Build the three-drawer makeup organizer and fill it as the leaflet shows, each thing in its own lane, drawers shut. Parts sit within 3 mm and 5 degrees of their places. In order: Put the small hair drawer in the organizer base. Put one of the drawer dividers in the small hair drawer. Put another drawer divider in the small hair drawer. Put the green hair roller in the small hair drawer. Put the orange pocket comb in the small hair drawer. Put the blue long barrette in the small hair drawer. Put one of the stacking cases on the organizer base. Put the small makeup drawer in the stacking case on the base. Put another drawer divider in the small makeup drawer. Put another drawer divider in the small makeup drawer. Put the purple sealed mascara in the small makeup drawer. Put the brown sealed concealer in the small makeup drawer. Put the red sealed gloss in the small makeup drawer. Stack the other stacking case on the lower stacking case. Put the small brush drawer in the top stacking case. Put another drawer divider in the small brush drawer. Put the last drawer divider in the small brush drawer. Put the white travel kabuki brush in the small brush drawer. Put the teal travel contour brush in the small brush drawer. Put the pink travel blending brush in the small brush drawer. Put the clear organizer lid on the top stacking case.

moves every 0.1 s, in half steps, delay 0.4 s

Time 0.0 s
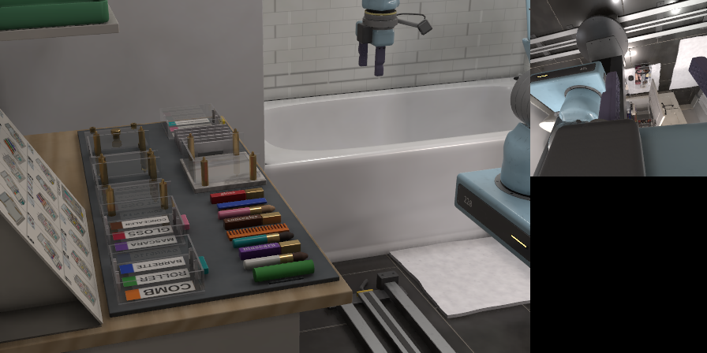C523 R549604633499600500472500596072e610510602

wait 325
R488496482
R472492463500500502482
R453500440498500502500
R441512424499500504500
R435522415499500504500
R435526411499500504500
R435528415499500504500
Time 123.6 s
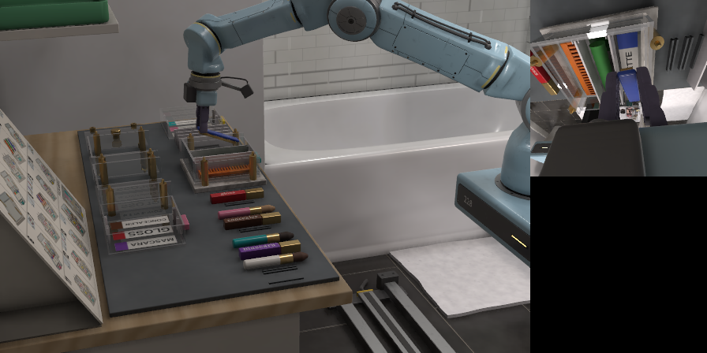C523 R456639646491600498467499594019e535569618

R500502500500500500510
R500500500500500500504
hold
hold
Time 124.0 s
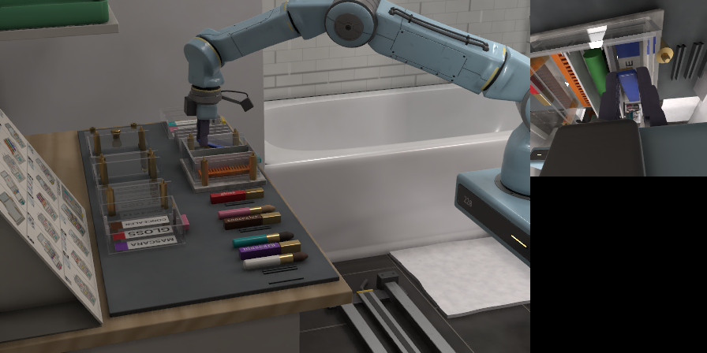C523 R456645646491600498468499595019e533572618

hold
hold
hold
hold
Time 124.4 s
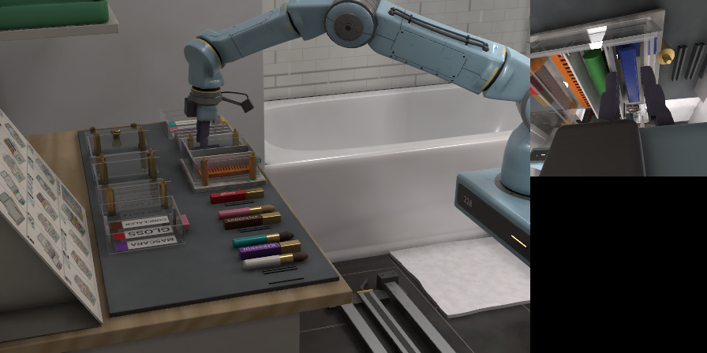C523 R456646646491600498468499595023e533572618

hold
hold
hold
hold
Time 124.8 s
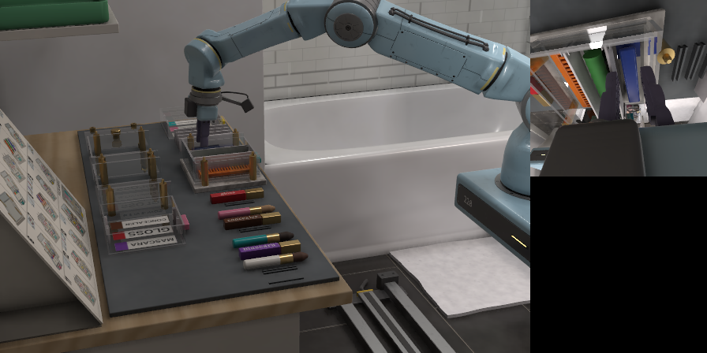C523 R456646646491600498468499595023e533572618

hold
hold
hold
hold
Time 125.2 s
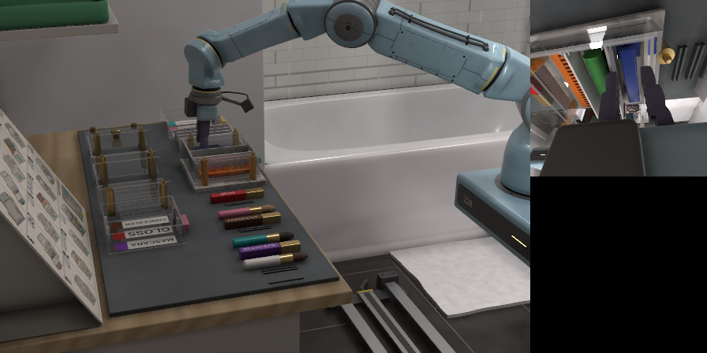C523 R456646646491600498468499595023e533572618

hold
hold
hold
hold
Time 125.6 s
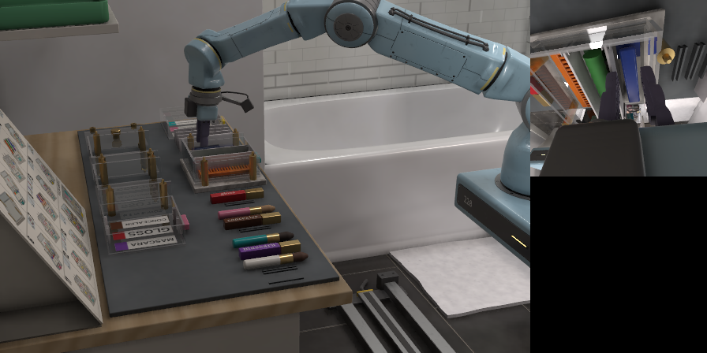C523 R456646646491600498468499595023e533572618

hold
hold
hold
hold
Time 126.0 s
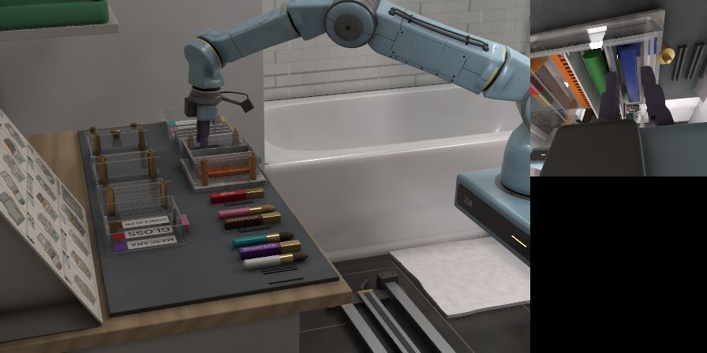C523 R456646646491600498468499595023e533572618

hold
hold
hold
hold
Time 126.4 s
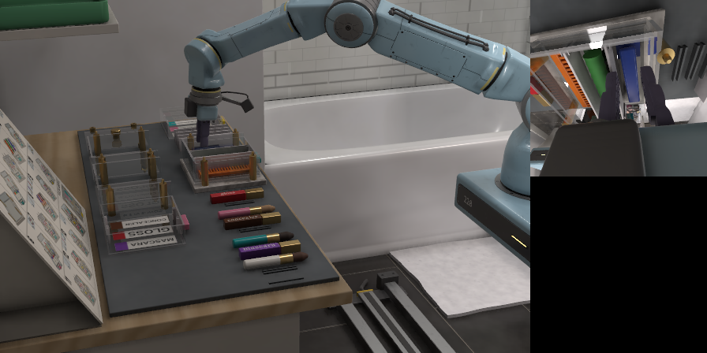C523 R456646646491600498468499595023e533572618

hold
hold
hold
hold
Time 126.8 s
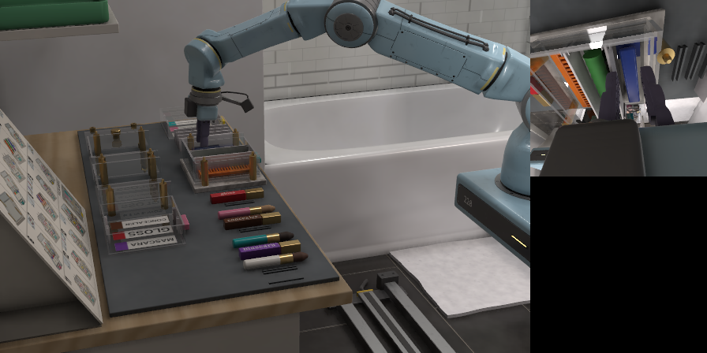C523 R456646646491600498468499595023e533572618

hold
hold
hold
hold
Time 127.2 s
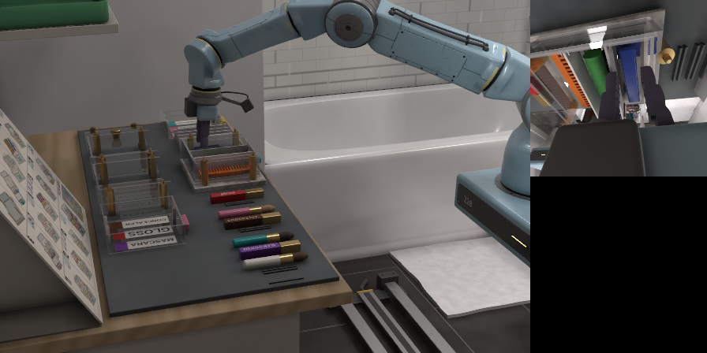C523 R456646646491600498468499595023e533572618

hold
hold
hold
hold
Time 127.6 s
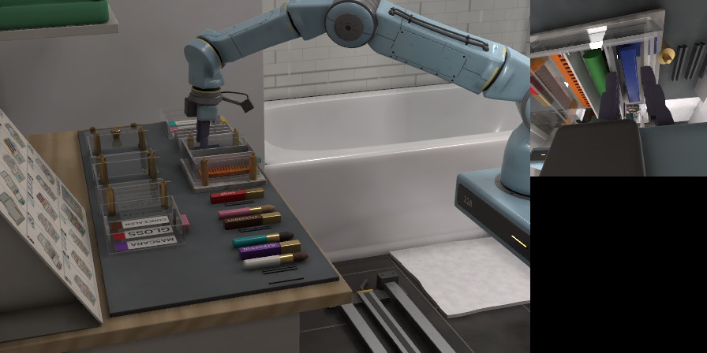C523 R456646646491600498468499595023e533572618

hold
hold
hold
R500496500
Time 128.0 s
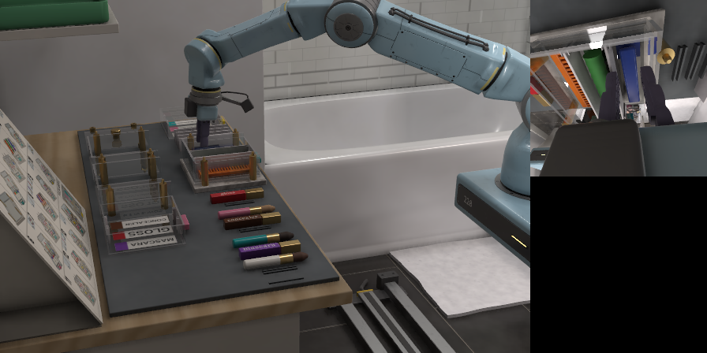C523 R456646646491600498468499595023e533572618

R500482498
R498466492
R490466473498500502500
R479474449499502506490
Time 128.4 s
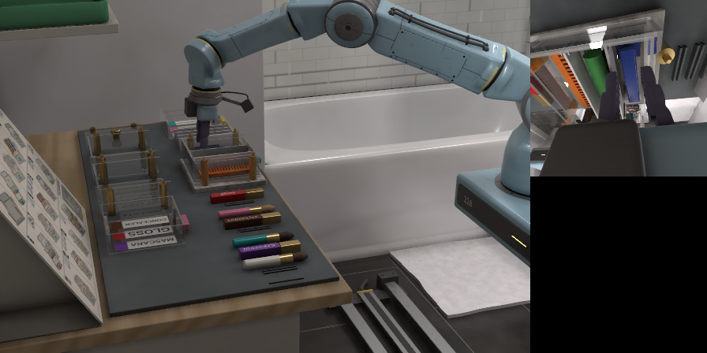C523 R456646646491600498468499595023e533572618

R469482427498502509500
R463486412498502509500
R461494408498504509500
R458498407496504509500
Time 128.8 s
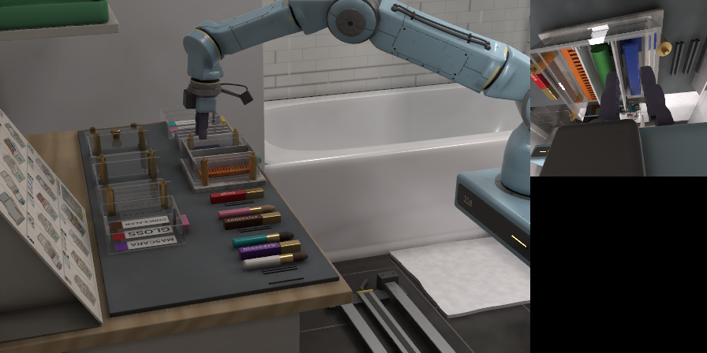C523 R456640643490599498468499595023e534569617

R461502408496502511500
R461506408498502511500
R463510412498504509500
R465516421496504509500
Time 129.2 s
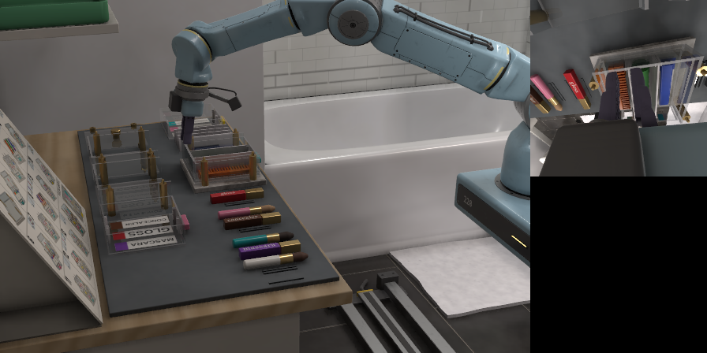C523 R448637625483599497470498595013e533569608

R474518444497502507500
R484518464499500504500
R493512487
hold
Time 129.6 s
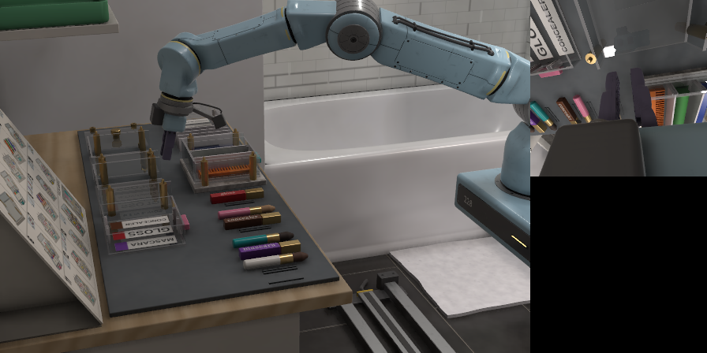C523 R439638605476597495472498596013e531574598

R500500500
hold
hold
hold
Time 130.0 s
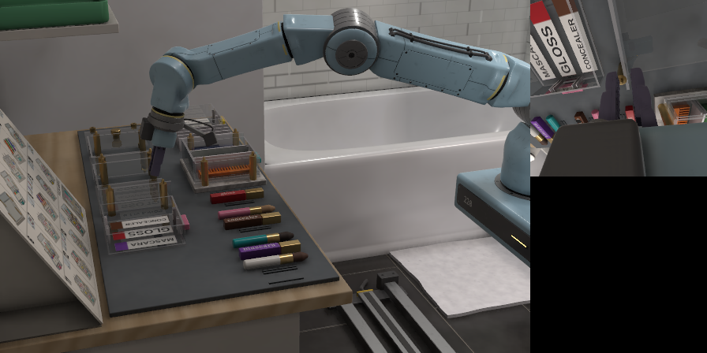C523 R436642596473596494473498596013e529579594

hold
hold
hold
hold
